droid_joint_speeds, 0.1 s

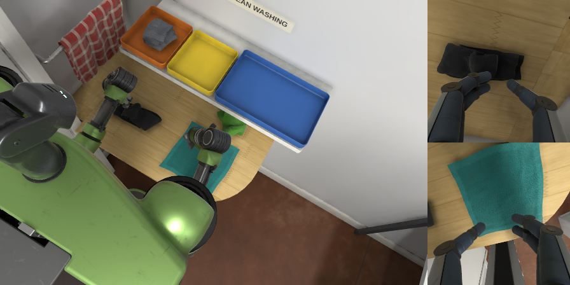R joints -8 -7 126 38 -100 122, 401 -106 148, 0 0 -100, -19 -98 0, 45, tips 0 -32 146, 12 30 147, -12 30 147. L joints 1 -4 114 -40 -107 -96, 433 290 97, 6 -3 -100, -11 99 -4, 27, tips 0 22 146, 12 -22 146, -12 -22 146. Torso joints 678. Base. Camera 15 -260 1284, 37 9 -93, 50 -86 11

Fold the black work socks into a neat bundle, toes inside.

[0.06, -0.01, 0.00, 0.01, -0.01, -0.01, 0.65, 0.000, 0.000, 0.000, 0.000, 0.000, 0.000, 0.000, 0.000, 0.000, 0.22, 0.01, -0.08, 0.16, 0.10, -0.08, 0.78, 0.000, 0.000, 0.000, 0.000, 0.000, 0.000, 0.000, 0.000, 0.000, 0.000, 0.000, 0.000, 0.00]
